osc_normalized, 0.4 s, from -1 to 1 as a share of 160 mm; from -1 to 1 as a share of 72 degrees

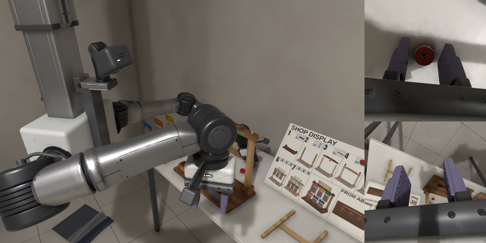R 559 -301 409, 0 0 -100, -100 1 0, 48. L 664 419 26, 42 -6 -90, -15 -99 -1, 42. Camera 625 -714 801, -25 86 -44, 97 26 -4

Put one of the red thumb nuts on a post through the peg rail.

[0.000, 0.000, 0.000, 0.000, 0.000, 0.000, -0.03, 0.008, -0.001, -0.022, -0.007, -0.001, -0.001, 0.10]
